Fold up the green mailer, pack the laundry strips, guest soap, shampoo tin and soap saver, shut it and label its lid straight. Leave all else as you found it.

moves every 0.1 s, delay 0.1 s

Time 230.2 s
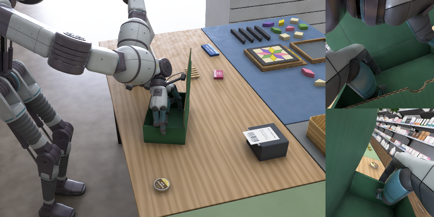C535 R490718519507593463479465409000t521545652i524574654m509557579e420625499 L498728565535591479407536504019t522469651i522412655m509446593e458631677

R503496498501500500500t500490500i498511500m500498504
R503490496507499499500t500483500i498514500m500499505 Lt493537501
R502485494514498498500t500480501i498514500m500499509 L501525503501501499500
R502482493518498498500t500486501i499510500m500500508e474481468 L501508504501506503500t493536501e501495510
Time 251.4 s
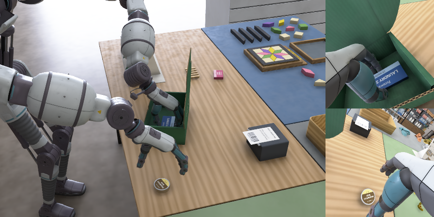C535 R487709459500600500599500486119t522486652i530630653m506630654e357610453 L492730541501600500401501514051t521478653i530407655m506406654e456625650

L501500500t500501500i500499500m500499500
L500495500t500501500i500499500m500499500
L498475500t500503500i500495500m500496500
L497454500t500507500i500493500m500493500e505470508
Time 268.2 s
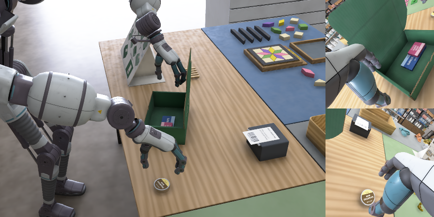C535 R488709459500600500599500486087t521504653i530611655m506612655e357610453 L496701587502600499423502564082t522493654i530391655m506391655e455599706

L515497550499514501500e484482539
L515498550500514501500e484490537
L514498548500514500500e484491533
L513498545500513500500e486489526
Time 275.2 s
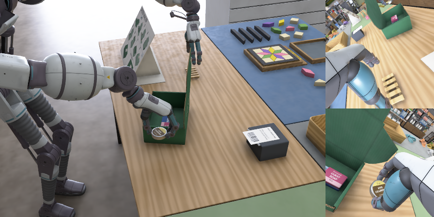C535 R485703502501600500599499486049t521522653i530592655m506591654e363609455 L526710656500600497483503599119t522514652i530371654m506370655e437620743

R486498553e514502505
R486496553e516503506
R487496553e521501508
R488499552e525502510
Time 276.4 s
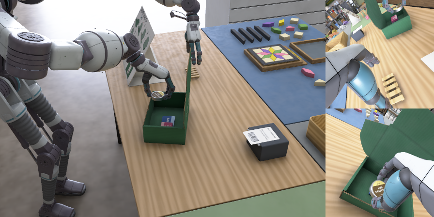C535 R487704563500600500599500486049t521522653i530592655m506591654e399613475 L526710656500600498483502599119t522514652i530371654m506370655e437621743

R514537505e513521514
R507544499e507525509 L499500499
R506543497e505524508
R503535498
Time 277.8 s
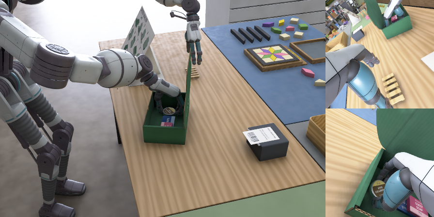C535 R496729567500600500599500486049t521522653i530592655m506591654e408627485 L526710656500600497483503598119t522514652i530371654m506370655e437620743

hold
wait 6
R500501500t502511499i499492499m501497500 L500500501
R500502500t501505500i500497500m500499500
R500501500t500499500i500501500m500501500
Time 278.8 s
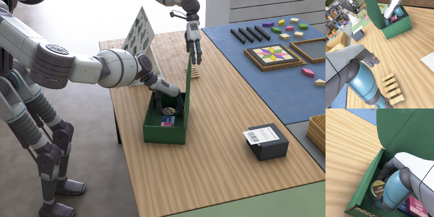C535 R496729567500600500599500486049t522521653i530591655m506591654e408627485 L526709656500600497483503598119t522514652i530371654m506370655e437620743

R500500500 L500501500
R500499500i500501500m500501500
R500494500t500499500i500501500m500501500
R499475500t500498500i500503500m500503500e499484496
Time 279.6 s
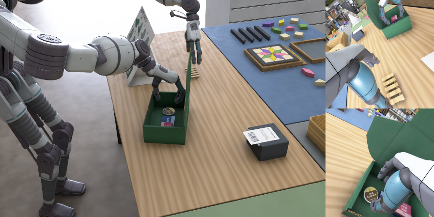C535 R494707567501600500599499486070t521512653i530603655m506602654e405615481 L526709656500600497483503598119t522514652i530371654m506370655e437620743

hold
hold
hold
hold
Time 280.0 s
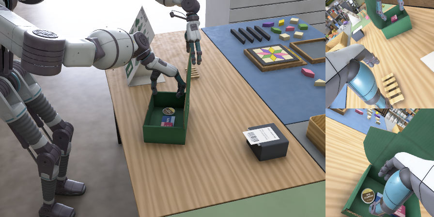C535 R494705567500600500599500486082t521506653i530609655m505609654e405614480 L526710656500600497483503598119t522514652i530371654m506370655e437620743

hold
R499499500 L499499500
L499499500
hold
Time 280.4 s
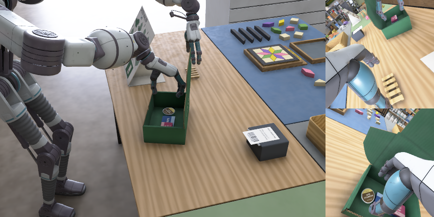C535 R494705567500600500599500486082t521506653i530609655m505609654e405614480 L526709656500600497483503598119t522514652i530371654m506370655e437620743

R500500500
hold
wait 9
L500522498500501500500t500496502i500503501m500503500
L501543497500502500500t500494502i500502501m500501500e506522487
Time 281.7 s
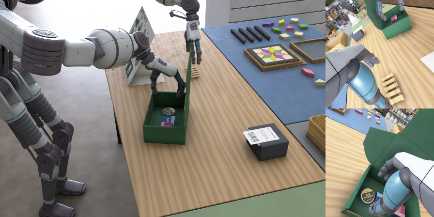C535 R494704567500600500599500486082t521506653i530609655m505609654e405614480 L526710656501600497483503599119t522514652i530371654m506370655e436620743

L501546497t500490502i500504501m500502500e505522487
L503531499t500498500i500501500m500502500
L500524500t500499500m500501500
L498523501t500504499m500503500
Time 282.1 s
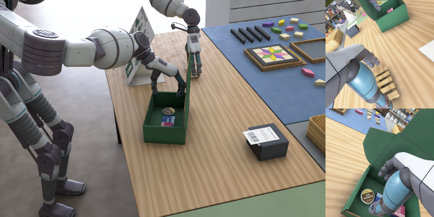C535 R494704567500600500599500486082t521506653i530609655m505609654e405614480 L527727655500600497485503599112t522506654i530375655m506373654e438629738

L499514500
L500505500
hold
Lt499501500
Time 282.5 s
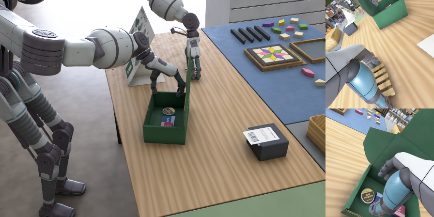C535 R494704567500600500599500486082t521506653i530609655m505609654e405613480 L526732655500600497485503599114t522509653i530375655m506375654e438633737

L500501500t499497500i500502500m500502500
L500500500t500494500i500505500m500505500
L500498500
Lt500494500i500504500m500505500
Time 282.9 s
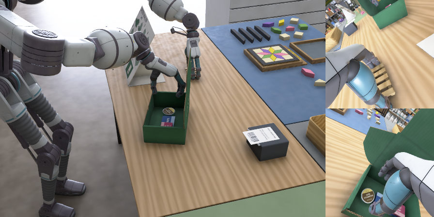C535 R494705567500600500599500486082t521506653i530609655m505609654e405614480 L526731655500600498485502599107t522506653i530379655m506378654e438633737

Lt500494500i500504500m500505500
L500503500t500494500i500504500m500505500
L500506500t500498500i500499500m500501500
Lt499493501i500501500
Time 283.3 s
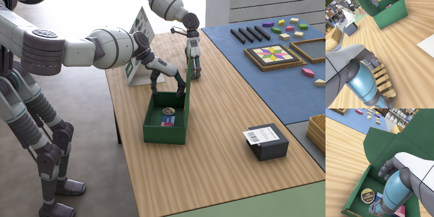C535 R494704567500600500599500486082t521506653i530609655m505609654e405614480 L526731655500600498485502599099t522502653i530382655m506382654e438633737

Lt500489502i500504501m500502500
Lt500486502i500507501m500503500
Lm500504500
hold
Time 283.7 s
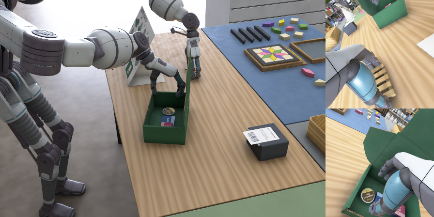C535 R494705567500600500599500486082t521506653i530609655m505609654e405614480 L526731655500600499485501599098t522501653i530383655m506382654e439632737

Lt500487501
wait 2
R488495489 L500492500e499494504
R475490478 L499478497e499486507
R468486473 L493465484e499480508
R467487473 L483463470e501478504
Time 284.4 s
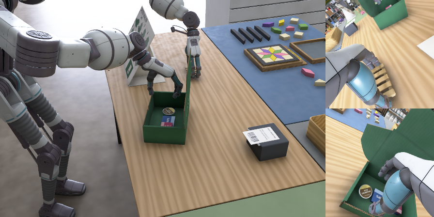C535 R489703563500600500599500486082t521506653i530609655m506609654e399612475 L527728655500600498485502599097t521500653i530382655m506382654e439629738

R467489473 L479465464e503477501
R471490476 L482465464e504477499
R483495485 L482467465e505478497
R495499495 L482466464e505477495
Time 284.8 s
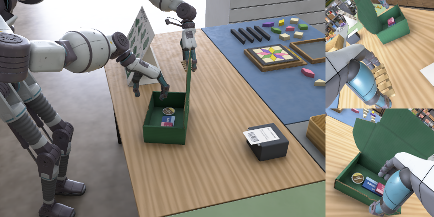C535 R474697550501600500599499486082t521506653i530609655m506609654e382609464 L518710638501600498485502599097t521500653i530382655m506382654e440617739

L482465464e506476492
L482465464e506477490
L481466464e507477489
L481465463e507476487
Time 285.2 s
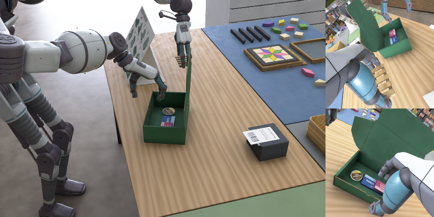C535 R474697550500600500599500486082t521506653i530609655m506609654e382609464 L511697625501600498484502599097t521500653i530382655m506382654e442609736

L480466464499500501500e507477486
L482466466
L489481480
L497493493
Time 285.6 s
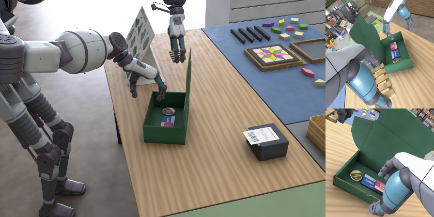C535 R474697550500600500599500486082t521506653i530609655m506609654e382609464 L503682609500600497484503599097t521500653i530382655m506382654e445598731

L500500500
hold
hold
hold
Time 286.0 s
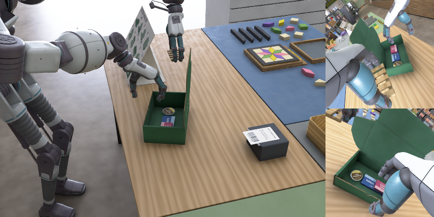C535 R474697550500600500599500486082t521506653i530609655m506609654e382609464 L502681608500600497484503599097t521500653i530382655m506382654e445597730

L500500499
R500500499
hold
hold
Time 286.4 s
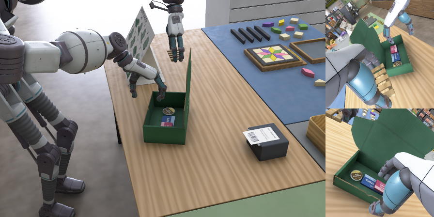C535 R474697550500600500599500486082t521506653i530609655m506609654e382609464 L502681607500600497484503599097t521500653i530382655m506382654e445597730

L501500500
hold
B500499501
B500496502
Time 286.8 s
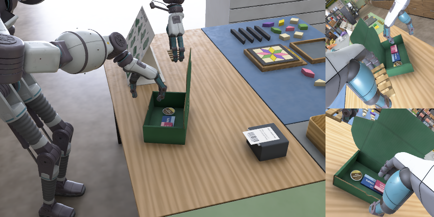C535 R474697550500600500599500486082t521506653i530609655m506609654e382609464 L503681607500600497484503599097t521500653i530382655m506382654e445598730

B500490504
B499485505
B499480507
B499476509
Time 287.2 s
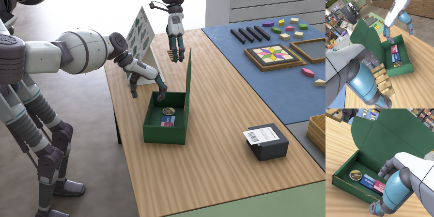C535 R474697547500600500599500487082t521506653i530609655m506609654e383609459 L502681606500600497483503599097t521500653i530382655m506382654e443598726

B499473511
B499470512
B499467513
B499465514
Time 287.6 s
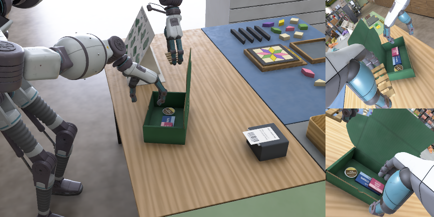C535 R474697541500600500600500490082t521506653i530609655m506609654e386609451 L500681600500600497480503598097t521500653i530382655m506382654e438598720

B499463515
B499462515
B499463515
B499464514
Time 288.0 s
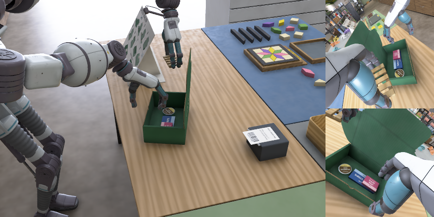C535 R475697532500600500600500495082t521506653i530609655m506609654e390609439 L498681592500600497476503597097t521500653i530382655m506382654e431598709

B499466513
B499468513
B499470512
B499474510
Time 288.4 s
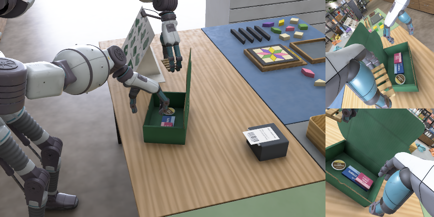C535 R476697523500600500600500499082t521506653i530609655m506609654e396609424 L497681584500600497472503596097t521500653i530382655m506382654e423598696

B499478509
B499482507
B500487505
B500492503
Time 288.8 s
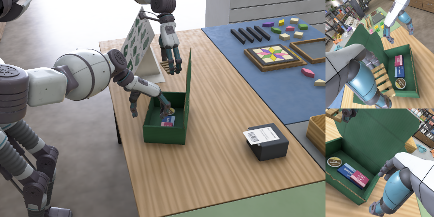C535 R477697518500600500600500502082t521506653i530609655m506609654e399609419 L496681579500600497469503595097t521500653i530382655m506382654e421598692

hold
hold
hold
hold
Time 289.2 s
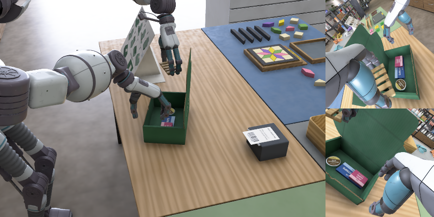C535 R477697517500600500600500502082t521506653i530609655m506609654e400609417 L496681578500600497469503595097t521500653i530382655m506382654e420598690

hold
Lt501488501i499506501
hold
hold
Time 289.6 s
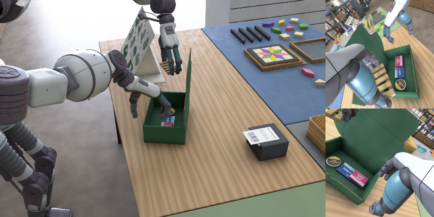C535 R477697517500600500600500502082t521506653i530609655m506609654e400609417 L496681579500600497469503595097t522500653i530382655m506382654e420598690

hold
R503499482505505499500t500503500m500498500 L497516488500494500500
R506498464510509498500t500506500i500496500m500495500 L493533475500488500500
R506498453513511498500t500509500i500493500m500491500e457504473 L490541467501486500500e517486471
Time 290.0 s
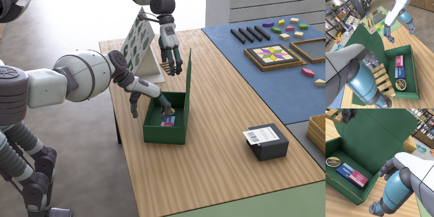C535 R477696515501600503600499500082t521507653i530609655m506608654e397610416 L496683577501600497465503594097t522500653i529382655m505382654e421597689

R507497453514511498500t500511500i500490500m500490500e458502476 L491538466501486499500e519481465
R507498457513510498500t500511500i500489500m500489500e462502480 L492537470500486499500e516498471
R505499463511510498500i500490500m500495500 L493538476500487500500e514518479
R506497463511510497500t500502500i500496500m500496500 L498538484500491500500e511526484
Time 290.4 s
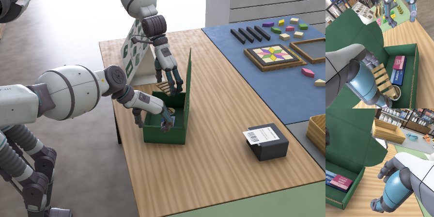C535 R481696496505598522599499484059t521518653i530599655m506597654e380611405 L492700563501600498447502585097t522500653i529382655m505382654e429594676

R507498461512510498500t500502500i500497500 L503538490500495499500e508528487
R505499470509508498500i500497500 L505539495e506529489
R501500486t500499500i500499500 L506538497e505528491
Rt500501500 L504533499e504524493
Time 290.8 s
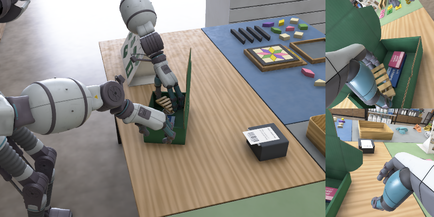C535 R484694482511593536595500470051t521522653i530593655m506593654e367612400 L493716559501600498439502579097t522500653i529382655m505382654e433605670

L502525501
R501498502t500501500 L501513501
L500505500
L500501500t499489501i500507501m500505501
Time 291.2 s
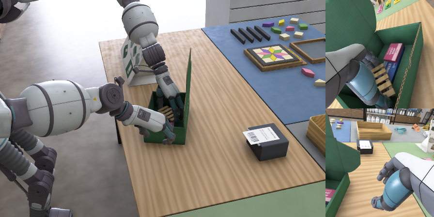C535 R484695482512593536595500470050t521523653i530593655m506593654e367612399 L494727558501600498439502579097t522500653i529382655m505382654e434613668

hold
hold
hold
hold
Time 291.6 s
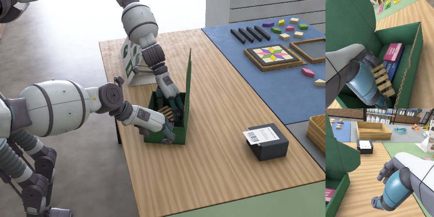C535 R484694481512593536595499470050t521523653i530593655m506593654e367612399 L494727558502600498439502579097t521500653i529382655m505382655e434613668

R501500501
hold
hold
hold
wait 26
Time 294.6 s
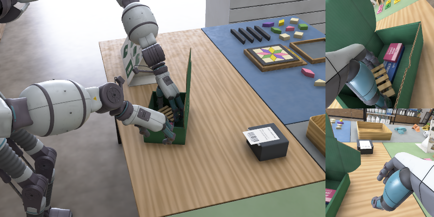C535 R484694482512593536595499470050t521523653i530593655m506593654e367612399 L494727558502600498439502579097t521500653i529382655m505382655e434613668

hold
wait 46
R511501504500498500500 L500502500t500493501i501504501m500503500
R521502507500495500500 Lt500498500i500501500m500501500
R526503509500494501500 L501503500t500501500i500499500m500499500
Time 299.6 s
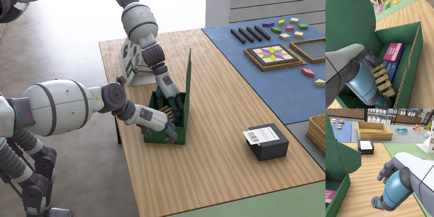C535 R487695483511593536596499472050t521523653i530593655m506593654e369612400 L494727558502600498439502579098t521500653i530382655m505382655e434613668

R527503509500495500500 L501504500
R526502509500495499500e524497511 L500508500t500501500i500499500m500499500
R525501508500494500500 L500512500i500499500m500498500
R525500508500494500500 L500514500t500503500i500496500m500496500
